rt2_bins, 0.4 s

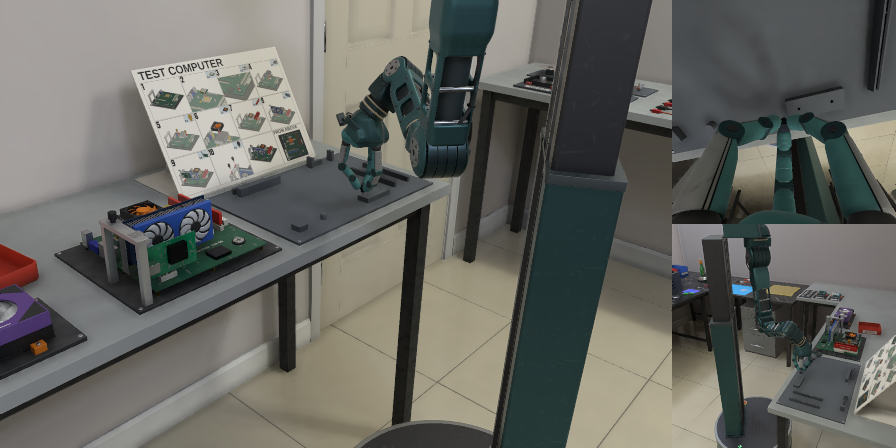R 273 -260 47, 0 0 -100, -95 -31 0, 9, tips 0 -13 152, 11 6 152, -11 6 152. Base. Camera 17 1042 579, 21 -88 -43, -97 -25 2

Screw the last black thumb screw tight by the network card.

0 151 169 145 128 128 162 255 128 128 128 128 128 128 128 128 128 128 128 128
